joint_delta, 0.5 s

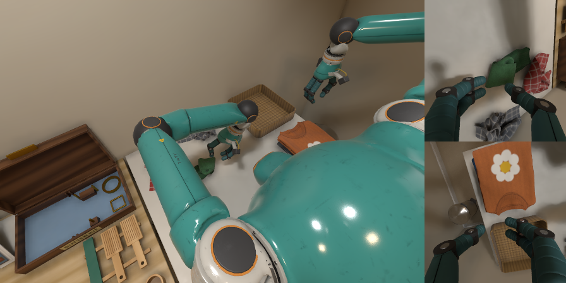R joints 79 108 -62 129 107 -84 -38, 319 -368 1020, -1 -1 -100, 17 98 -1, 33, tips 0 -26 145, 12 24 147, -12 25 146. L joints 97 25 -87 102 -101 101 166, 389 43 887, 16 41 -90, 35 83 44, 32, tips 0 25 146, 12 -24 146, -12 -24 146. Torso joints 473. Base. Camera 1 254 1545, 55 -27 -79, -53 -85 -8

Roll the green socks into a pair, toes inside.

R500500500500500501499501t500500500i500500500m500501500 L503483469490481490490504t500504500i500496500m500496500
